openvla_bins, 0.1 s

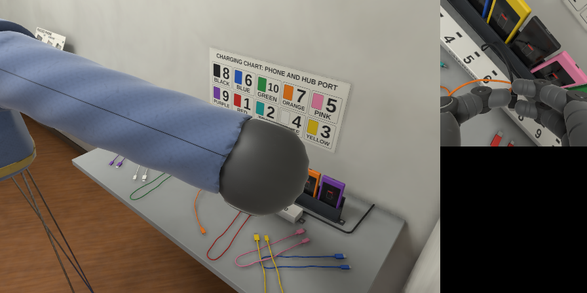R 59 68 1146, 35 29 89, 91 -32 -26, 2, tips 0 -15 159, 15 7 161, -15 13 161. Base. Camera 1661, 1 -84 -54

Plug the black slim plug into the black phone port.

131 118 131 147 139 133 0 128 128 128 128 128 128 128 128 128 128 128 128
